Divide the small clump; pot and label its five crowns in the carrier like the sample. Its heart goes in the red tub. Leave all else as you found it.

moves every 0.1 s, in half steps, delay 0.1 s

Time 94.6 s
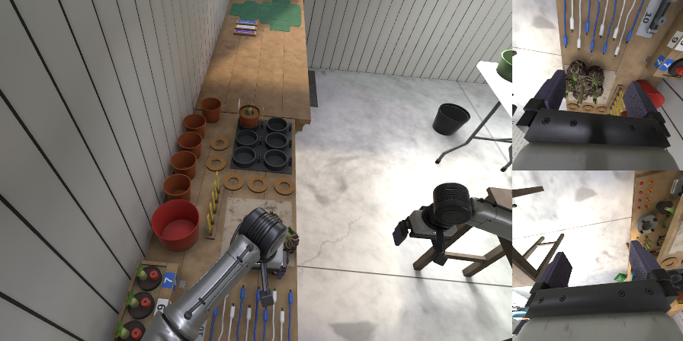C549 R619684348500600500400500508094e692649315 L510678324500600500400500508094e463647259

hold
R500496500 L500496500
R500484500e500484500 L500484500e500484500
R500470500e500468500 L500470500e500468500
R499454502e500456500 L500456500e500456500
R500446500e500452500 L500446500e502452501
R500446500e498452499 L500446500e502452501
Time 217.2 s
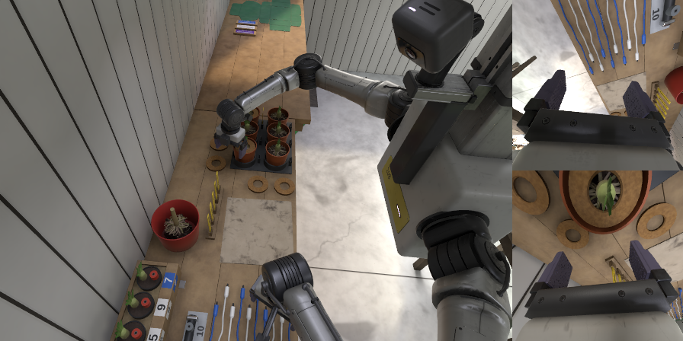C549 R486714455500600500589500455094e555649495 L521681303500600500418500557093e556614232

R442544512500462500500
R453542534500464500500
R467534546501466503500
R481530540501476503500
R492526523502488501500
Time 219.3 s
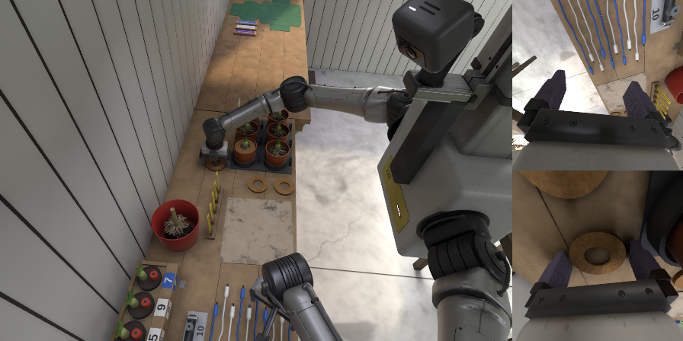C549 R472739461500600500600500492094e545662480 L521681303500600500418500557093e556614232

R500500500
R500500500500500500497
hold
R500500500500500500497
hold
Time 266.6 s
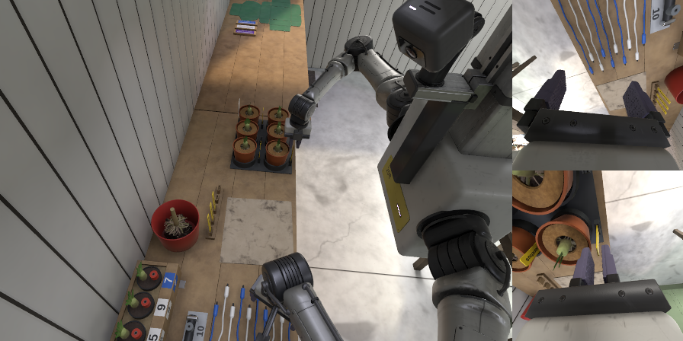C549 R549709463500600500600500492016e605641519 L521681303500600500418500557093e556614232

R441476422e392516474
R422480419e377516464
R417484423
R413486425
R412488427
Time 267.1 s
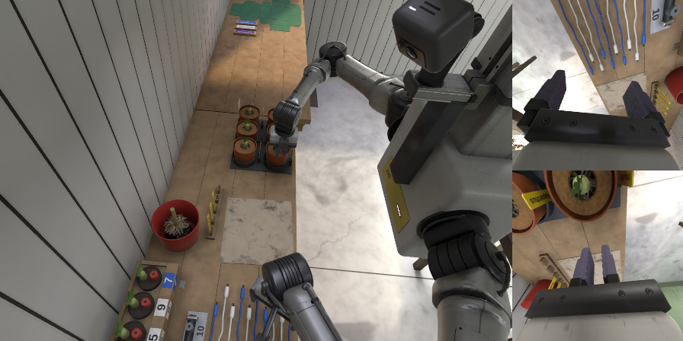C549 R532703444500600500600500492016e580644512 L521681303500600500418500557093e556614232

R409490428
R408492429
R407494431
R408496432
R407496434
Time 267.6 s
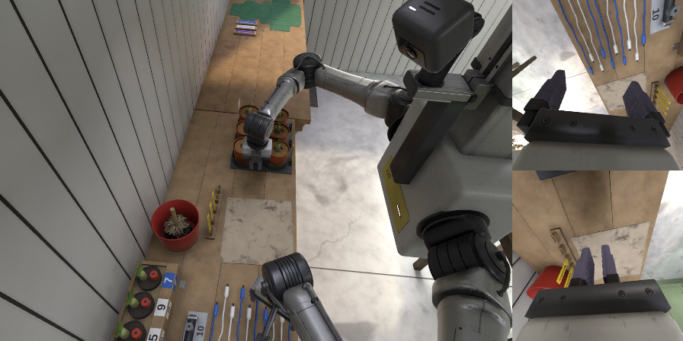C549 R509701425501600500600499492016e555647496 L521681303500600500418500557093e556614232

R406498435e430498420
R404500434e435496416
R406502435
R410508440
R419516449
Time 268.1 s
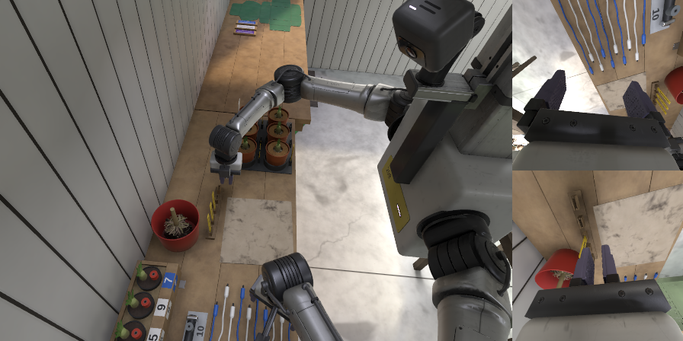C549 R485701408501600500600499492016e537648474 L521681303500600500418500557093e556614232

R446524466
R472528484
R492522497
hold
hold
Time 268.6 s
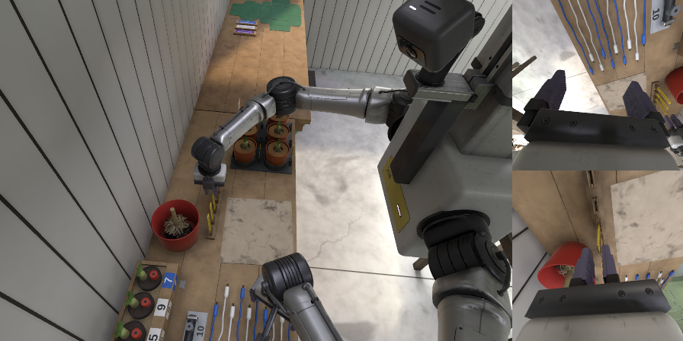C549 R475706402500600500600499492016e531651461 L521681303500600500418500557093e556614232

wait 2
R502512501
R503522502
R504530501
R503532499
R501530498
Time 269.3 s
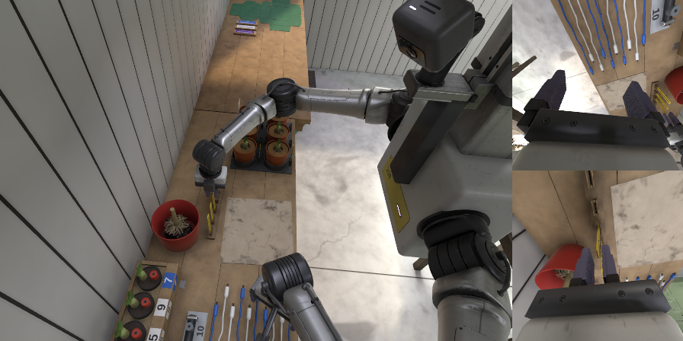C549 R475710402500600500600500492016e531653461 L521681303500600500418500557093e556614232

R502524501
R502514501
hold
hold
R498500499502500501484
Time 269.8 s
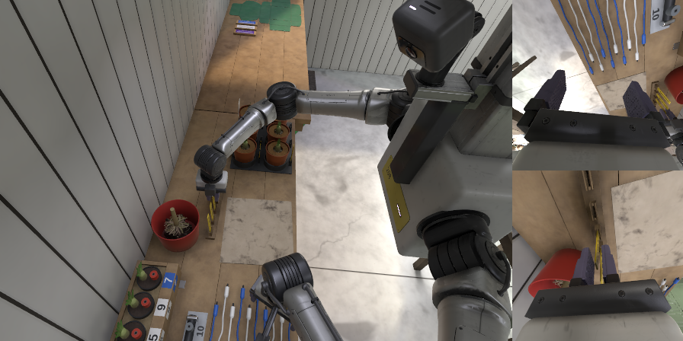C549 R476715402500600500600500492016e532655461 L521681303500600500418500557093e556614232

hold
R500500500
hold
hold
hold
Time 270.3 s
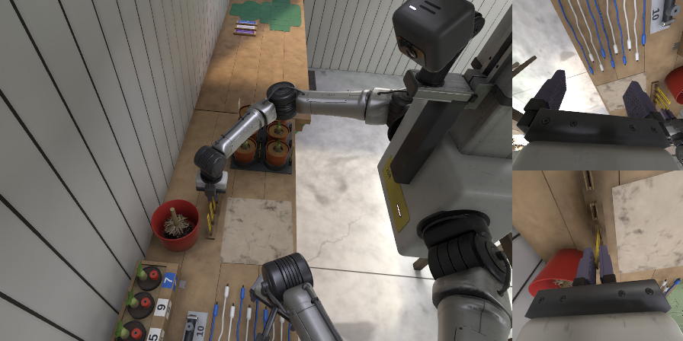C549 R475715402500600500600500492010e531655460 L521681303500600500418500557093e556614232

hold
hold
R500476500
R502454501e498472511
R514446507e502466523
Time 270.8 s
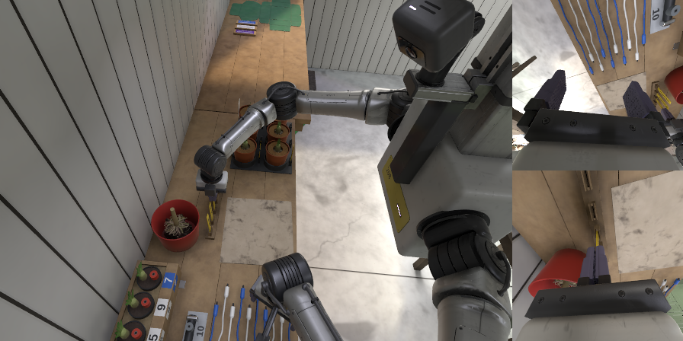C549 R476714402500600500600500492001e531655461 L521681303500600500418500557093e556614232

R532454517
R549460545
R557460574
R557462595
R555466601
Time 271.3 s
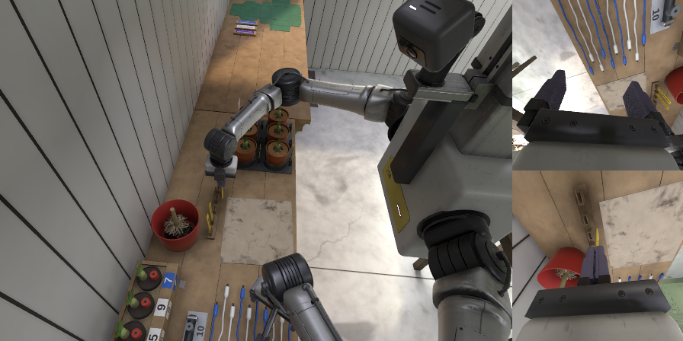C549 R484701411499600500600501493001e536648473 L521681303500600500418500557093e556614232

R551470604
R547472606e570476582
R545474606e577474580
R544476608
R544480608
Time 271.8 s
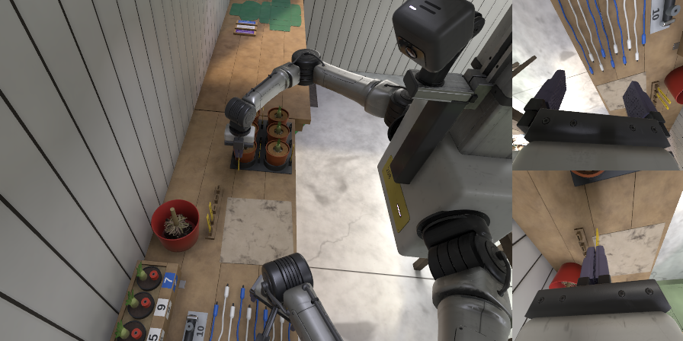C549 R497693437499600500600501492001e554642496 L521681303500600500418500557093e556614232

R542482610
R540484610
R541486609
R540488610
R540492610
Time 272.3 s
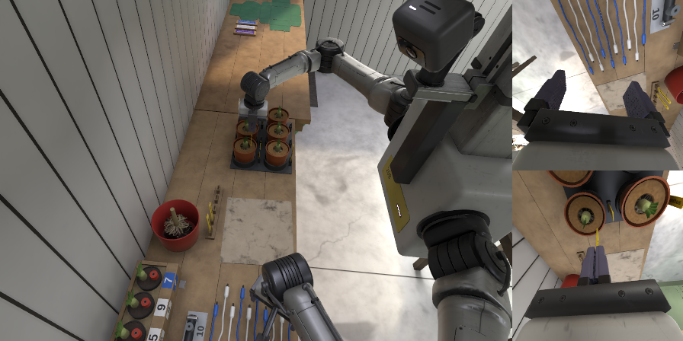C549 R507689462499600500600501493001e576639511 L521681303500600500418500557093e556614232

R539502612
R536512605
R528530581
R516546552500500500500
R508560524
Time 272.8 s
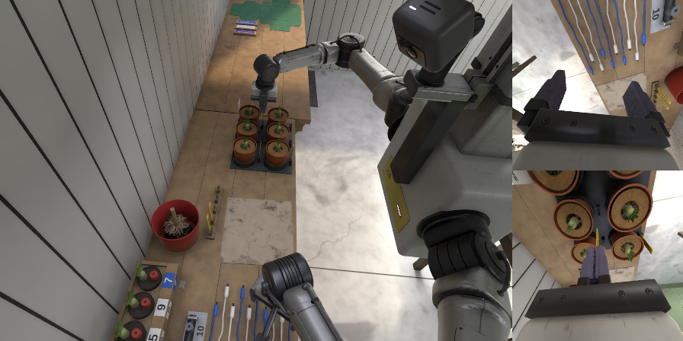C549 R518691492500600500600500492001e595638518 L521681303500600500418500557093e556614232

R503564507e494508498
R500560500
R498548499
R500528500
hold
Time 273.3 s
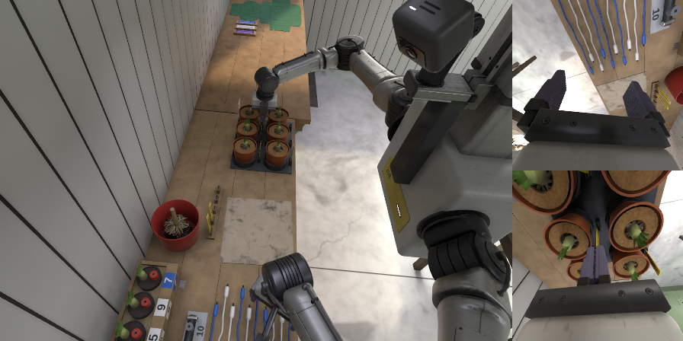C549 R519705495500600500600500493001e595640517 L521681303500600500418500557093e556614232

R500500500
hold
hold
R501512503
R502526504
R502534504
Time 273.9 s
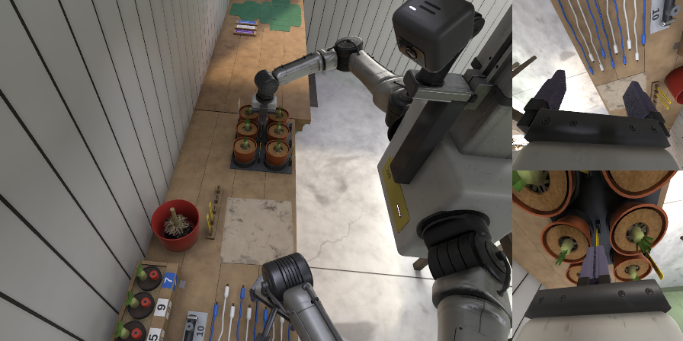C549 R519708495500600500600500493001e595641517 L521681303500600500418500557093e556614232

R500532500
R500532500
R501532503500500500515
R501518503
R499506502
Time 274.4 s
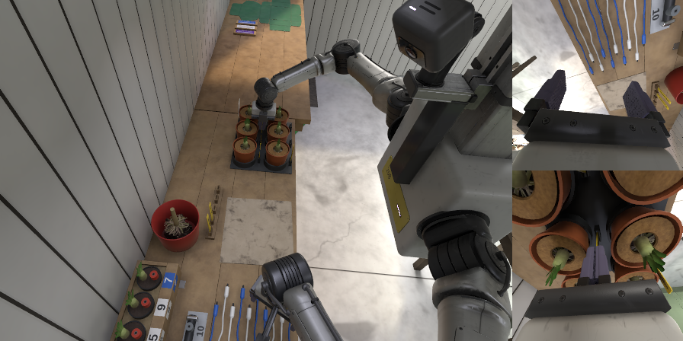C549 R519716495500600499600500492001e593643517 L521681303500600500418500557093e556614232

hold
hold
hold
hold
hold
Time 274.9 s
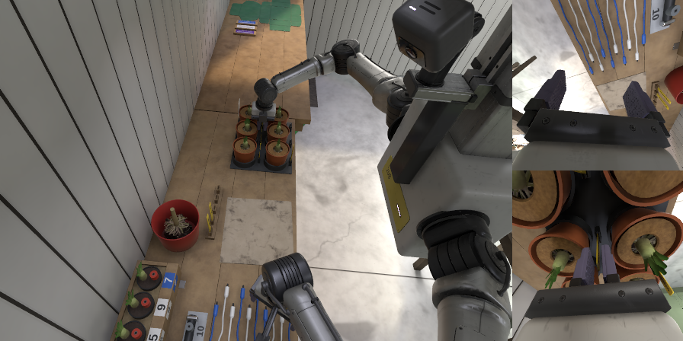C549 R519717495500600500600500492016e593643517 L521681303500600500418500557093e556614232

hold
R500476500
R498454496
R490438479
R480442453
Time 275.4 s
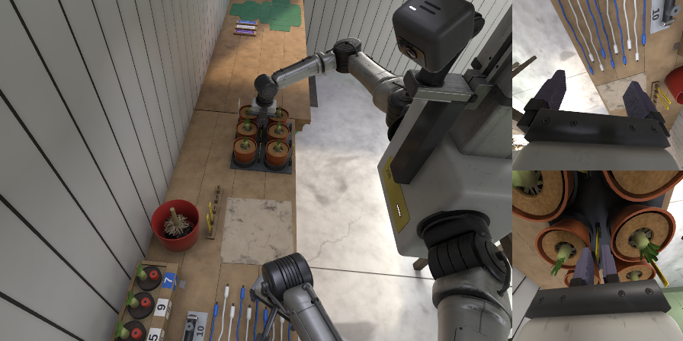C549 R518710495500600500600500492016e594642517 L521681303500600500418500557093e556614232

R469450424
R459462406e434494480
R456470396e422498472
R454476395e417500466
R455482394e418508460
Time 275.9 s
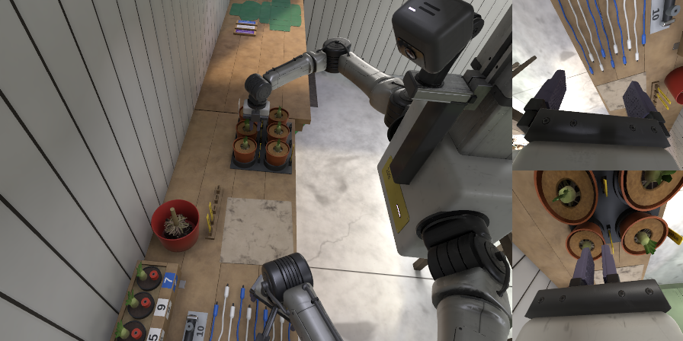C549 R509699473500600500600500492016e582641513 L521681303500600500418500557093e556614232

R455486394e416510454
R454488393e416506449
R455492394
R455490394
R454494393
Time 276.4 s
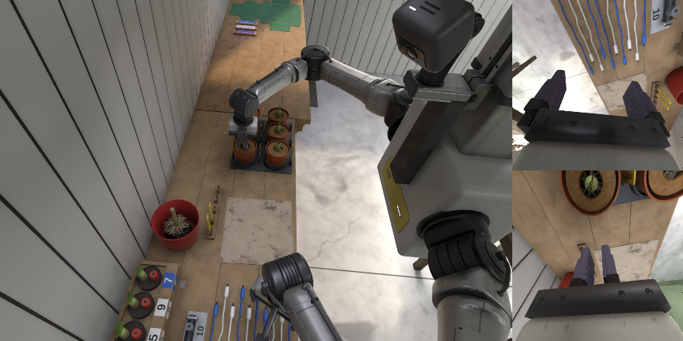C549 R498696446500600500600500492016e561643501 L521681303500600500418500557093e556614232

R454498393
R455500394e426502420
R455502394
R454504393
R454510393
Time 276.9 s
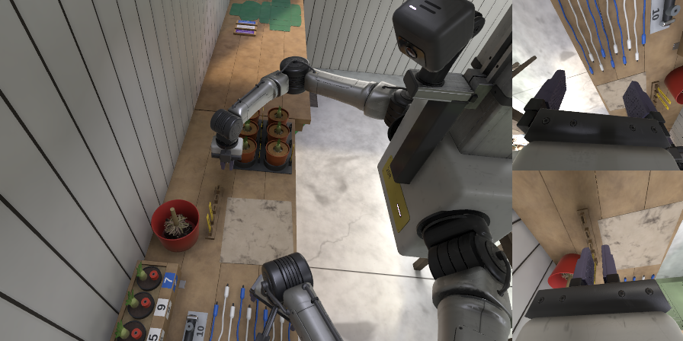C549 R486696418500600500600500492016e541644482 L521681303500600500418500557093e556614232

R455514394
R456524399
R463534408e461514402
R476542438
R486540471
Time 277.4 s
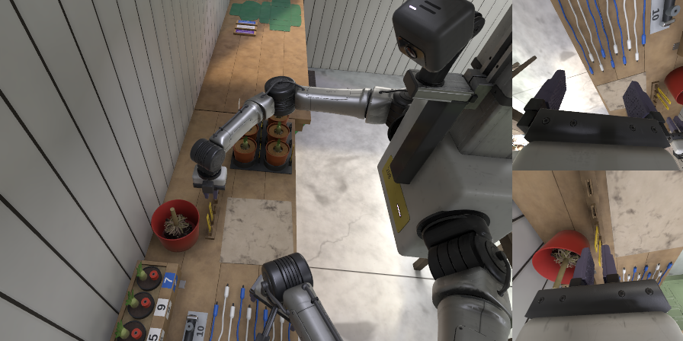C549 R475702393500600500600500493016e528648457 L521681303500600500418500557093e556614232

R493528496
hold
hold
R502500501
hold
hold
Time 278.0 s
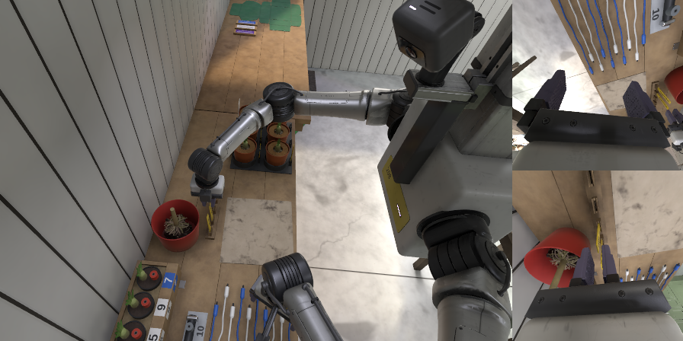C549 R474706391500600500600500493016e527650452 L521681303500600500418500557093e556614232

hold
R503516499
R504534501
R504544501
R503538499
R501524498
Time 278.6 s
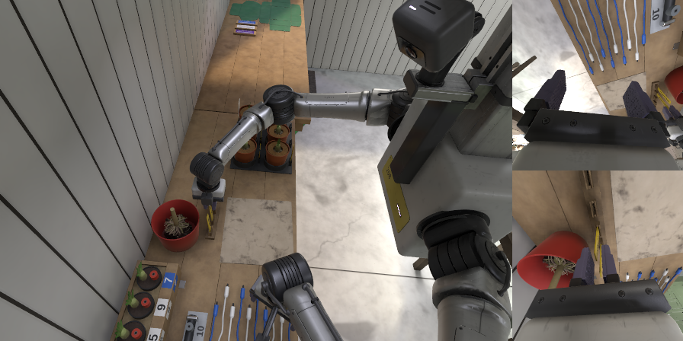C549 R474712391500600500600500492016e528653452 L521681303500600500418500557093e556614232

R500508500
hold
R499500502500500500484
R500500500
hold
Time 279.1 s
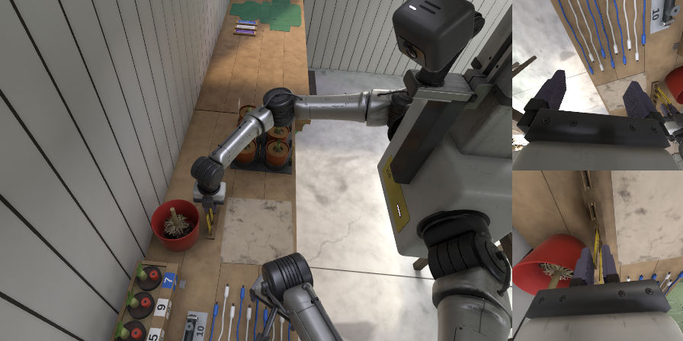C549 R475715391500600500600500493016e528655451 L521681303500600500418500557093e556614232

hold
hold
hold
hold
hold
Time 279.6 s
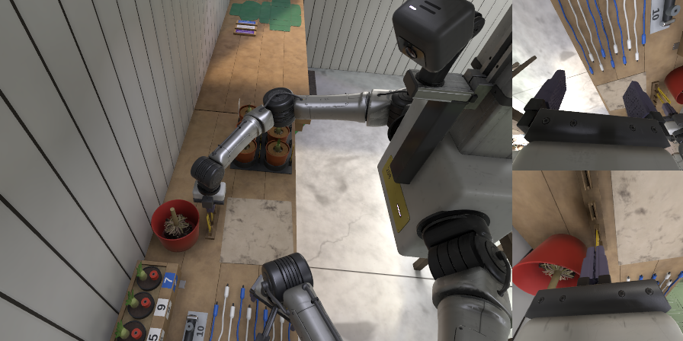C549 R475715391500600500600500493001e528655451 L521681303500600500418500557093e556614232

R500476500
R501454503
R507444514
R519452532
R538458559e520472571
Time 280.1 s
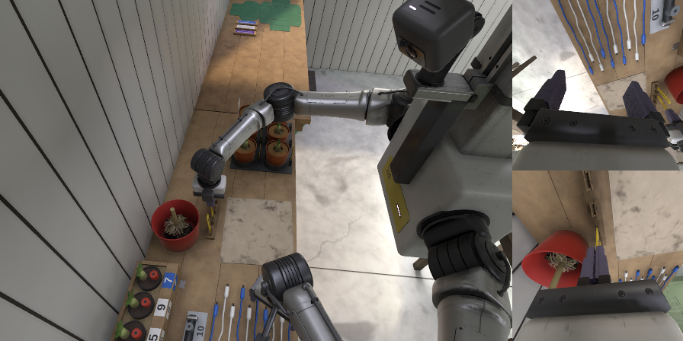C549 R476706393500600500600500493001e528652454 L521681303500600500418500557093e556614232

R550458581e535470595
R558462596e545476602
R562466599e554480600
R565470598e562480599
R563472597
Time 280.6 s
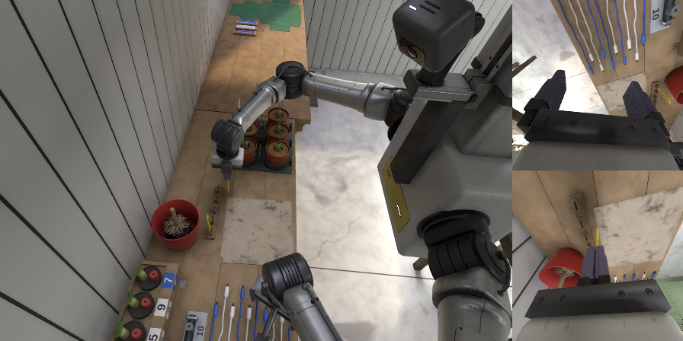C549 R489696414499600500600501493001e538645477 L521681303500600500418500557093e556614232

R565474598
R565474598
R566476599
R566478599501500498500
R566480599
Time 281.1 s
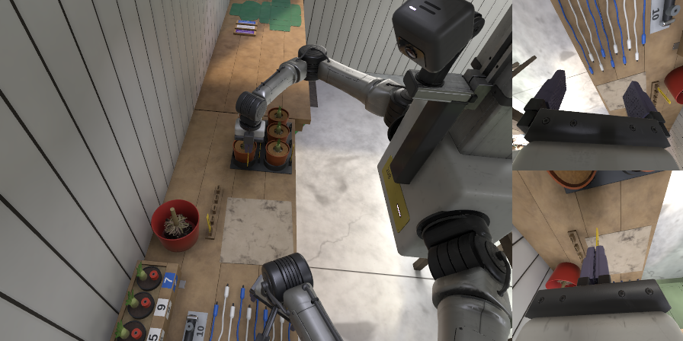C549 R506690439499600500600501493001e558641499 L521681303500600500418500557093e556614232

R567482597e602476563
R567484597
R568486596
R568488596
R571492595
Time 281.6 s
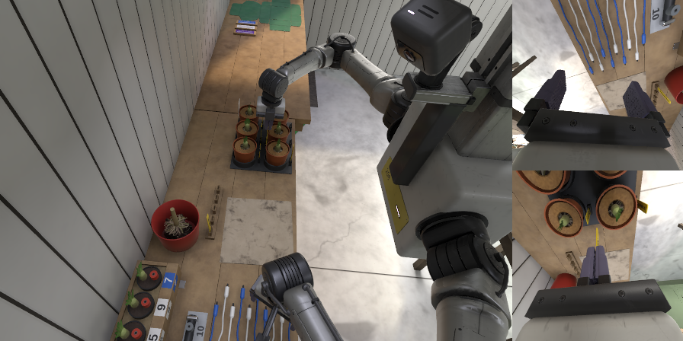C549 R524685464500600500600500493001e584637515 L521681303500600500418500557093e557615232

R574496595
R576502591e619484516
R580514586
R580528575
R566546549
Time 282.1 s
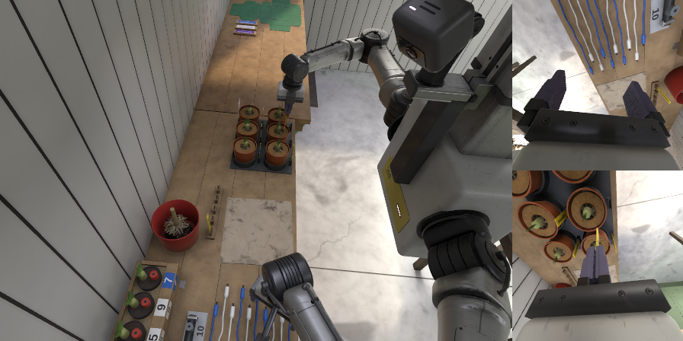C549 R543686488500600500600500493001e615634520 L521681303500600500418500557093e556614232

R546556521
R521562504
R507564500
R500560500
R498550499
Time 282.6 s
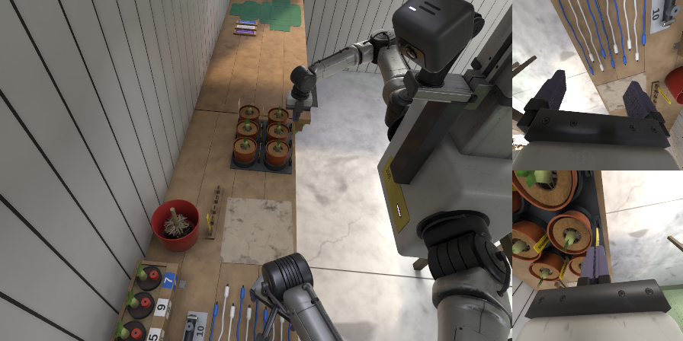C549 R552701492500600500600500493001e626633520 L521681303500600500418500557093e556614232

R500530500
hold
R500500500
hold
hold
R500512500
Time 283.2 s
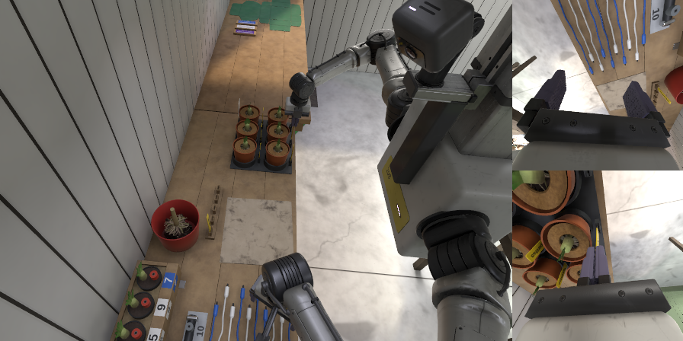C549 R551707492500600500600500493001e624634520 L521681303500600500418500557093e556614232

R501526503
R502534501
R500534500
R500532500
R501530503500500500515
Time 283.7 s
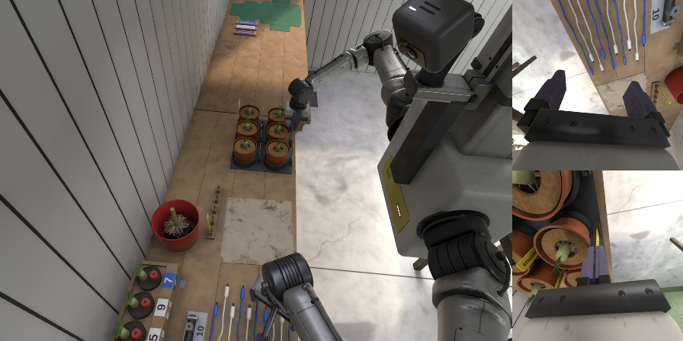C549 R551713492500600500600500493001e622635520 L521681303500600500418500557093e556614232

R501518503
hold
R500500500
hold
hold
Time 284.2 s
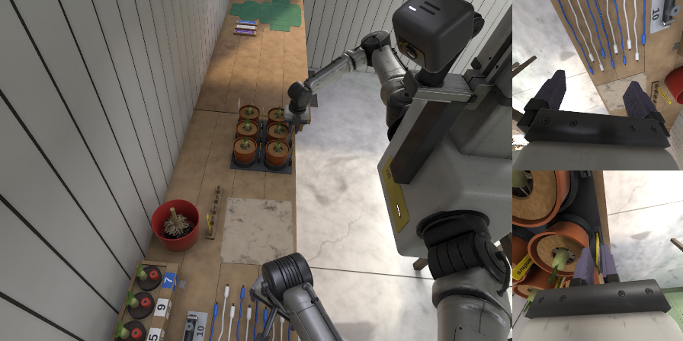C549 R552717492500600500600500493016e620636520 L521681303500600500418500557093e556614232

hold
hold
hold
hold
R500476500
R498452496
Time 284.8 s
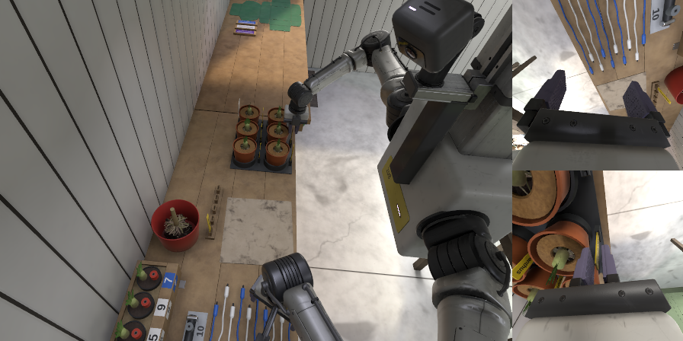C549 R552717492500600500600500493016e620636520 L521681303500600500418500557093e556614232

R484434480
R468432457
R452442432
R443458416
R437472408
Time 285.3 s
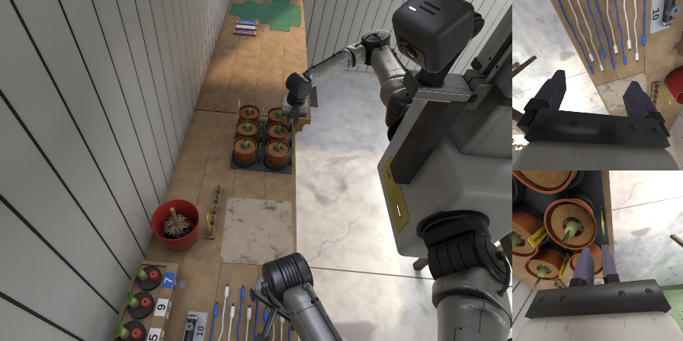C549 R546702484500600500600500493016e617635520 L521681303500600500418500557093e556614232

R435480406e389514486
R433486405e383510478
R433490405e381506469
R434494404500500500500e384512461
R434494404
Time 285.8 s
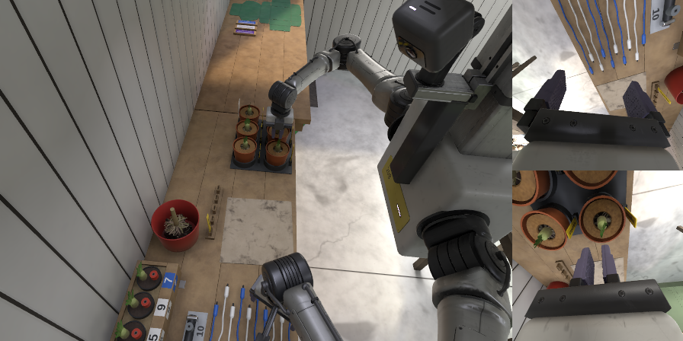C549 R529697460500600500600500493016e588639516 L521681303500600500418500557093e556614232

R434496404
R433500405
R433500405
R434502404e406506428
R434504404
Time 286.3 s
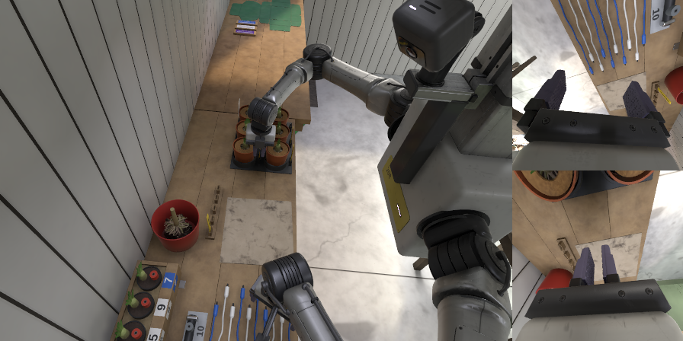C549 R512696436500600500600500492016e560643501 L521681303500600500418500557093e556614232

R435504406
R435504406
R433508405
R434510404
R434510404e444504403
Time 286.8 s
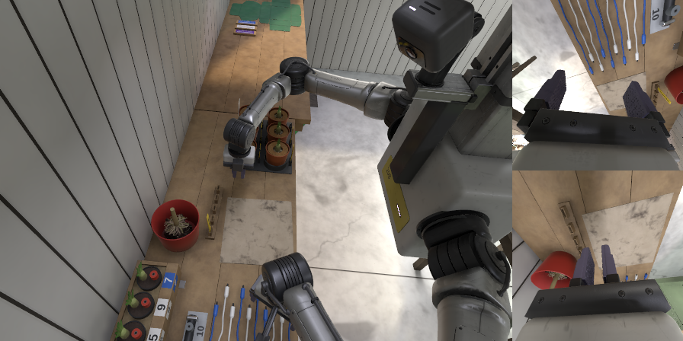C549 R497697414500600500600500492016e540645479 L521681303500600500418500557093e556614232

R435512406e449504396
R434516408e457506395
R439522411
R445524420
R463528447
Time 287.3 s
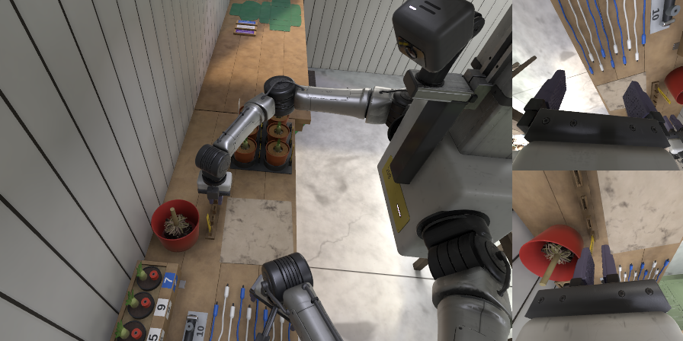C549 R478701387501600500600499492016e527647452 L521681303500600500418500557093e556614232

R481530475
R493522496
R497508501
hold
hold
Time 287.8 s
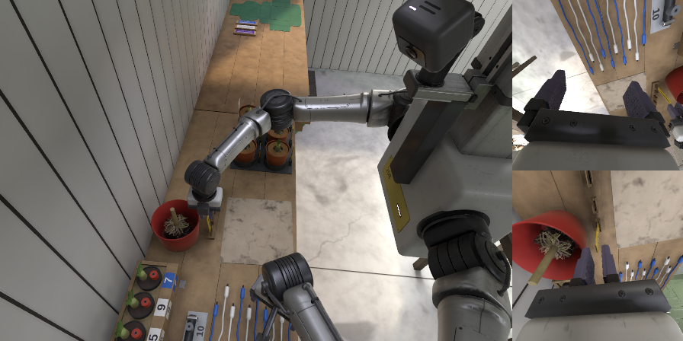C549 R473706379500600500600500493016e525650442 L521681303500600500418500557093e556614232

hold
R502518501
R501536503
R502544501
R502538501
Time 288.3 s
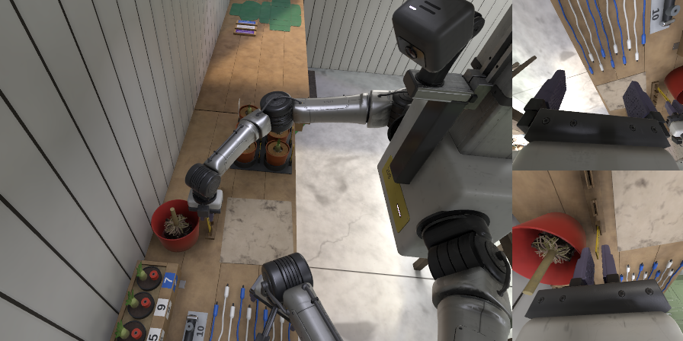C549 R473710380500600500600500493016e525652442 L521681303500600500418500557093e556614232

R500524500
hold
hold
R500498500500500500484
hold
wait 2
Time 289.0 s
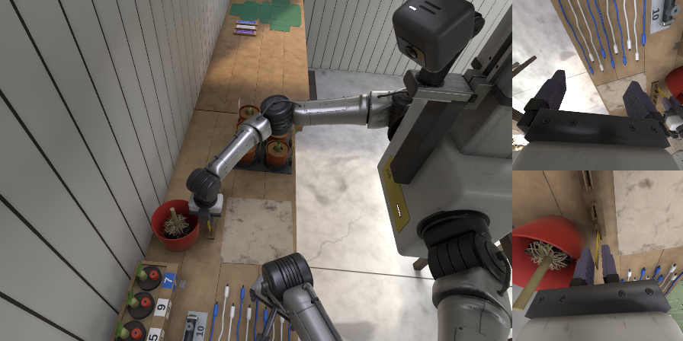C549 R473715380500600500600500493016e526655441 L521681303500600500418500557093e556614232

hold
hold
hold
hold
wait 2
R500478500
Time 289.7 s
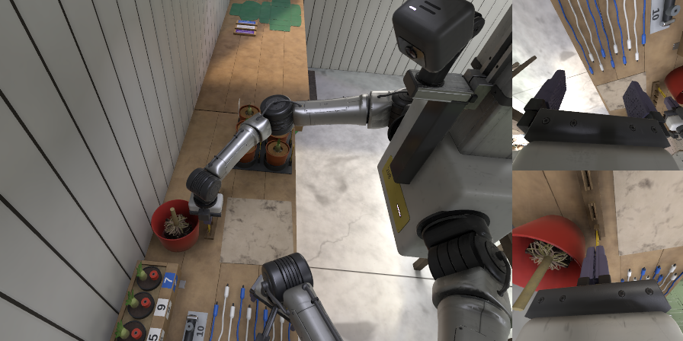C549 R473715380500600500600500493001e526655441 L521681303500600500418500557093e556614232

R502458501
R507446512e498466525
R516454527
R530456553
R541458575
